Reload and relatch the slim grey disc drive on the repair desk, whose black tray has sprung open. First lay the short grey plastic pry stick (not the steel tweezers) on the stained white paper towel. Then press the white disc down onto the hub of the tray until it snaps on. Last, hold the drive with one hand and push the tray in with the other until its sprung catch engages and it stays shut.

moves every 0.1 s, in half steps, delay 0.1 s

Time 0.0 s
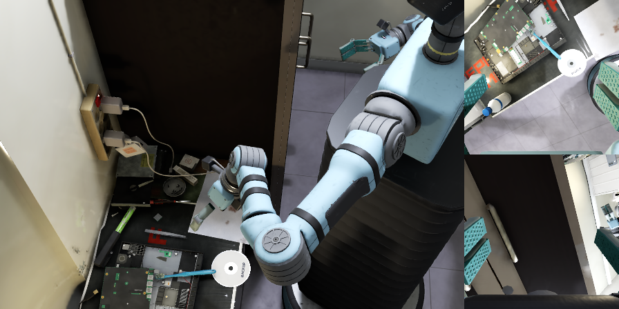C556 R593836554414519453540468414120e647785537 L490800406466594500565524572120e523731350

hold
R500502500 L500502500
R500510500e500510500 L500510500e500510500
R500520500e502522499 L500520500e500520500
R500532500e504534499 L500532500e500532500
R500540502e500540500 L500540500e500540500
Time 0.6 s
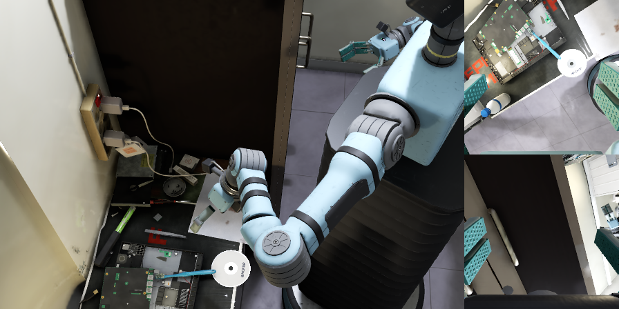C556 R593839554414519453540468414120e647787537 L490803406466594500565524572120e523734350

R500550500e489546503 L500550500e502554499
R500554500e479546509 L500552502e505564497
R500552502e482544508 L500550502e505560497
R500550502e491546504 L500548502e502554499
R500546500e502546499 L500546500e500546500
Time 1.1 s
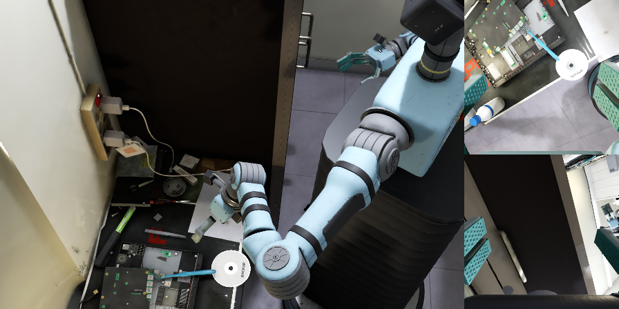C556 R593852554414518453540468414120e644798539 L489816406466594500565524572120e524747349

R502546500e502546500 L500546500e500546500
R502544500e502544500 L500544500e500544500
R500546500e498544501 L501546502e500548500
R500546500e498544501 L500546502e500548500
R500548500e498546501 L500548500e500548500
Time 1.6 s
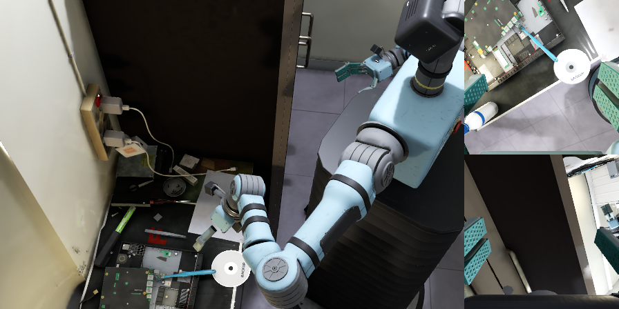C556 R593864554414519453540468414120e643810539 L490828406466594500565524572120e524760349

R500546500e500546500 L500546500e500546500
R500542500e509546496 L500542500e498536501
R500546500e502544500 L500544502e500544500
R502546500e500544500 L500544502e500544500
R500546500e498544501 L500546502e500546500
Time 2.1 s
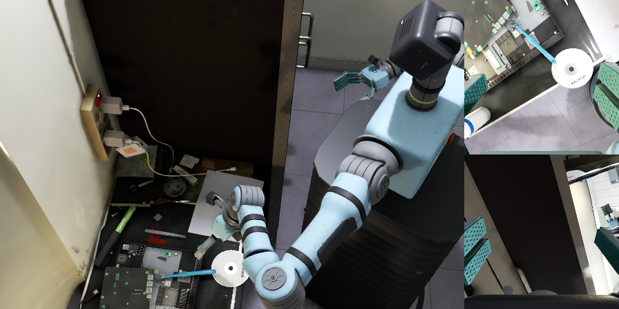C556 R593875554414519453540468414120e644822539 L490839406466594500565524572120e524771349

R500544500e502544499 L500546500e500544500
R500544500e502544499 L502546500e500544500
R500544500e500544500 L500544500e500546500
R500544500e500544500 L500544502e500544500
R500540500e509544496 L500540502e498534501
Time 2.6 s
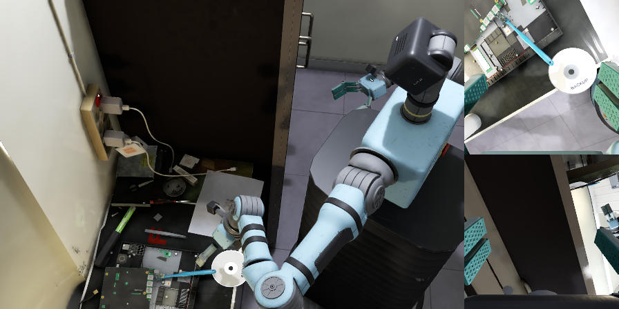C556 R593887554414519453540468414120e644834539 L490850406466594500565524572120e524783349

R500534500e523544491 L500534500e493522504
R500524500e523534491 L500524500e493514502
R500514500e512520495 L500514500
hold
hold
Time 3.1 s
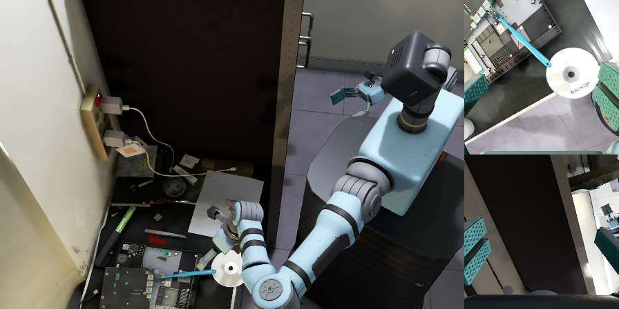C556 R593894554414519453540468414120e648843537 L489858406466594500565524572120e523789350

hold
hold
L494506509507496498495
L487510517516492496486e505516497
L479514528526488496500e502518499
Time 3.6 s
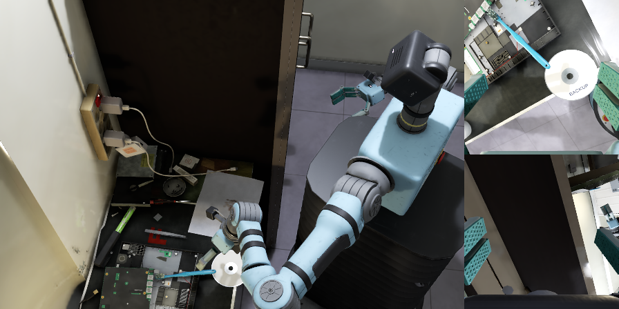C556 R593894554414519453540468414120e647843537 L489858407467594502564521574116e523790350

L473514534530484495488
L470512538534482494500
L469512540534482494490
L469510542536482497500
L468508544536482497490
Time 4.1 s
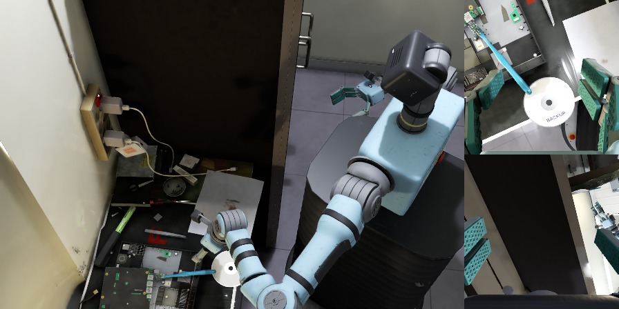C556 R592894554414519453540468414120e647843537 L482861415470593520555499584090e526799349

L469506542536484497500
L469506542536484495490
L469504542536482495500
L469502542534482494490
L469500542534482496500
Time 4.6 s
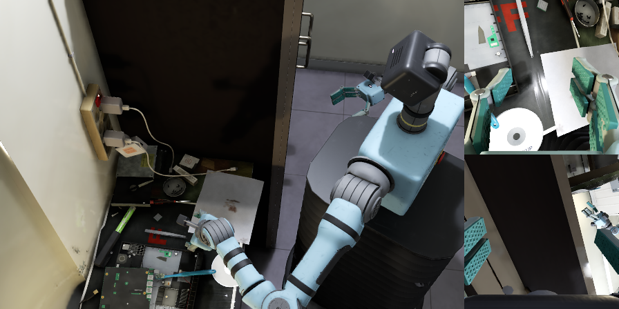C556 R593894554414519453540468414120e647843537 L474863426469584545539468586069e529813352

L468500544536482497490
L470500544536484495500
L473500543534484494490
L472500545534484494500
L472500545537484493491
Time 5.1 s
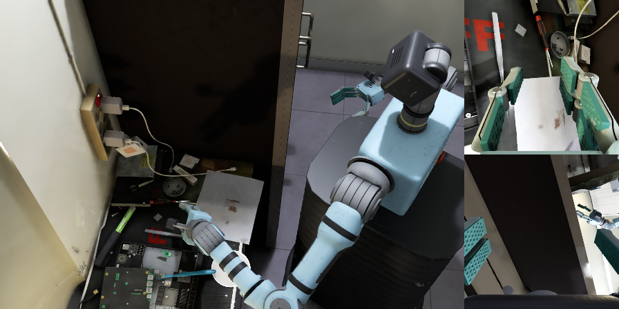C556 R593894554414519453540468414120e647843537 L467863436466570563526443578046e531826359

L472498545537482493500
L471498542535482492500
L471502542535482492500
L471504542535482492500
L471506540533482492500
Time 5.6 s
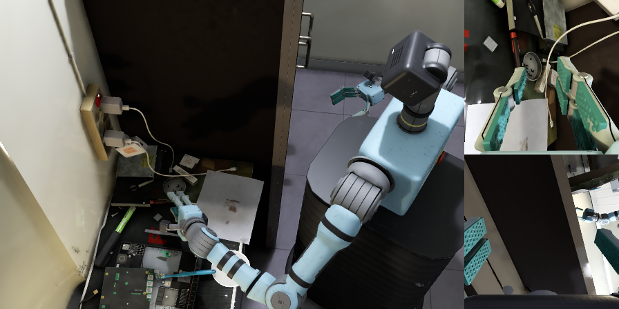C556 R593894554414519453540468414120e647843537 L459863447460551576511420559037e532837369

L472508538533480492500
L471512534531478491500
L470518529529476491500
L469526525527474490500
L470532519525472490500
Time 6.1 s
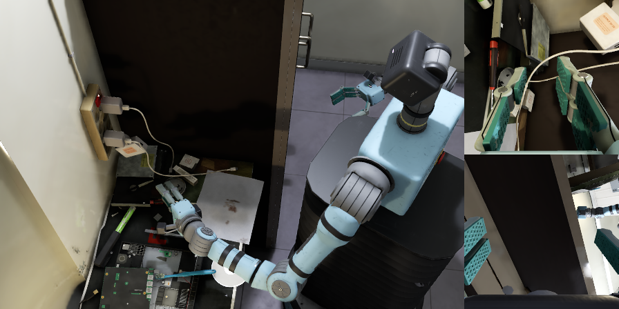C556 R593894554414519453540468414120e647843537 L451867457449531580495406533037e534845382

L477534511519474490500
L483532504513478491500
L492520500505488495500
hold
hold
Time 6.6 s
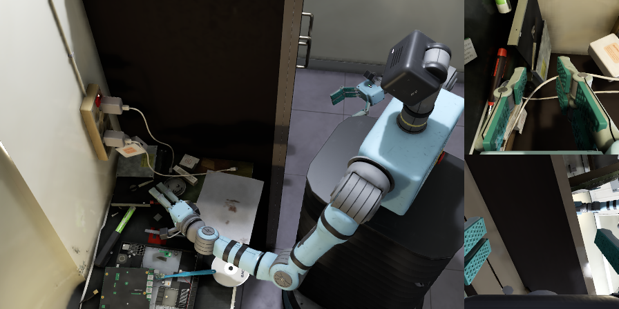C556 R593894554414519453540468414120e647843537 L447873459438524574484403519037e536849391

hold
hold
R500506500e500506500 L498498500e499506498
R500516500e500516500 Le500514494
R500522500e502522500 Le498520491
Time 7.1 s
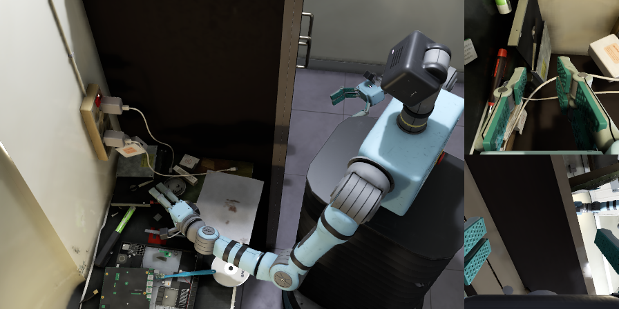C556 R593895554414519453540468414120e647843537 L446873459437525574484403519037e536850391

R502520500e502522499 L500500500e500520492
R502512500e502514500 L500500500e499512496
L502500500502500500500
hold
hold
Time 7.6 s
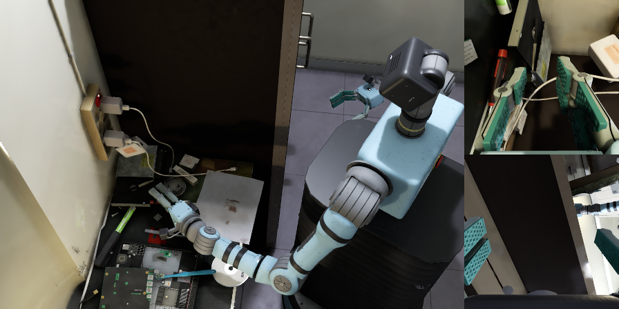C556 R593899554414519453540468414120e647847537 L446873459437524574484403518037e536853390

L500500500
hold
L497502503
L494508509498500500500
L490514516
L486518523497500497500
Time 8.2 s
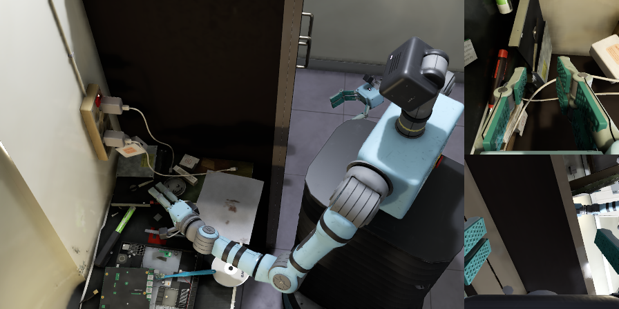C556 R593898554414519453540468414120e647847537 L446874460437525574484403519037e536853391

L484520529495500495500
L482520530491500494500
L480518530489500493500
L480514530488500491500
L480512530488498489500
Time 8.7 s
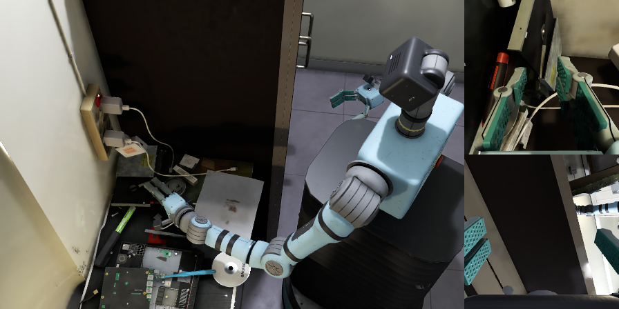C556 R593899554414519453540468414120e647847537 L441879468439532573480405524037e531852401

L479510528492498492500
L479508526
L480508524500500502500
L482508522503500505500
L482508520507500506500
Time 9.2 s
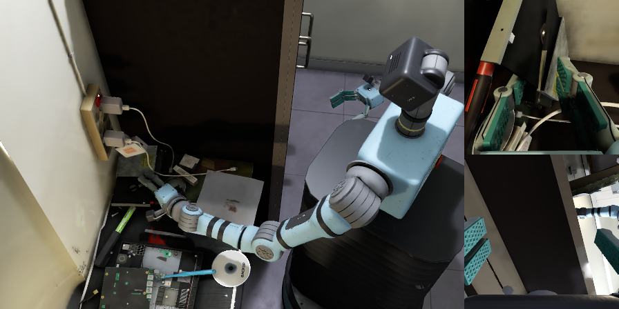C556 R593899554414519453540468414120e647847537 L436882475440536571477407528037e525848410

L483508516509500506500
L484506513507500506500
L487506509505498505500
L492504506503498503500
L495502503
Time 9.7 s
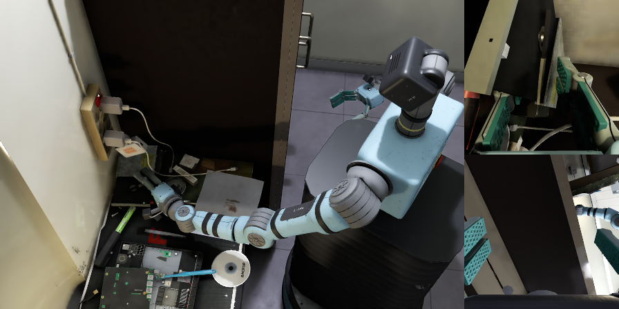C556 R593899554414519453540468414120e647847537 L432883479438529573482404522037e520843417

hold
L498500500500500500500
L500500500
hold
L500498500501500502492
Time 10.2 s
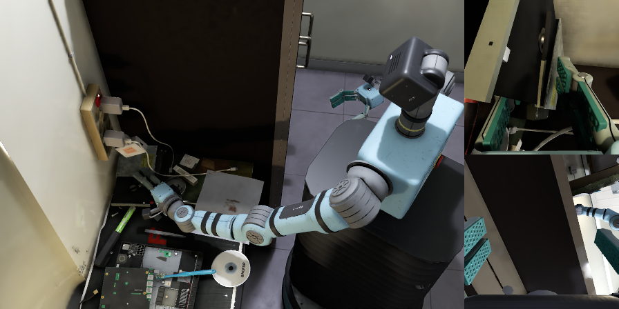C556 R593899554414519453540468414120e647847537 L432883479438528573482404521037e519842419

L500496500503502503500
L500492500505502503492
L500490500505500505500
L502488500506500508497
L502486500508500508500
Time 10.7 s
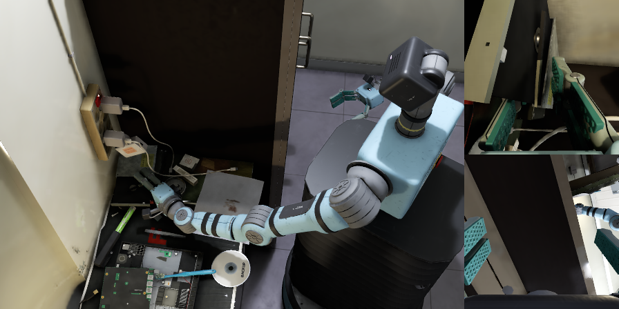C556 R593899554414519453540468414120e647847537 L432882479437524574485403518023e519842419

L500484500511500507495
L500484498509500506500
L500488498507500506484
L500490498507500506500
hold
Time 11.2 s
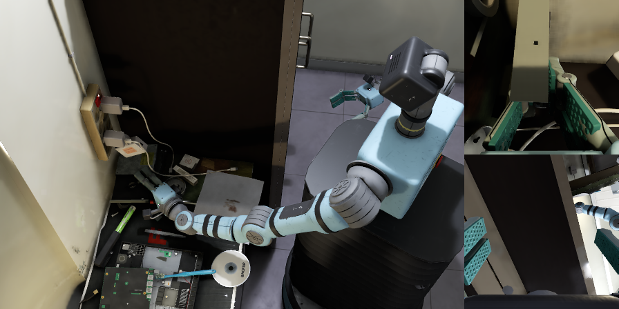C556 R593899554414519453540468414120e647847537 L432878479436514576491401511012e519842418

hold
hold
R499504496494508499500 L499492487
R498510491490514498494 L499486473
R497510487484522496500 L498484460
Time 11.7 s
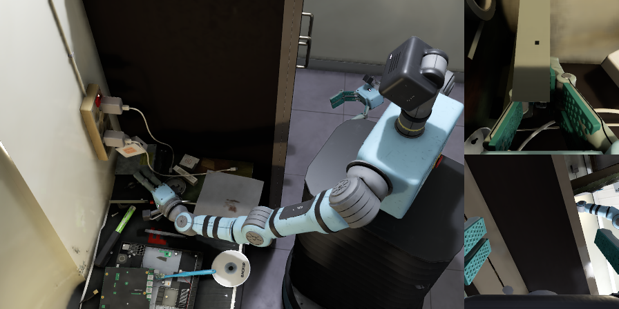C556 R592899554413518455537465414120e648847537 L431877477436513576492401510011e519842418

R495508486478528497491 L497484456
R495502488474532497500 L495486447503500503500
R494498492474534497497 L494488441
R493492496475532500500 L495488439
R492488498473532501496 L493490438
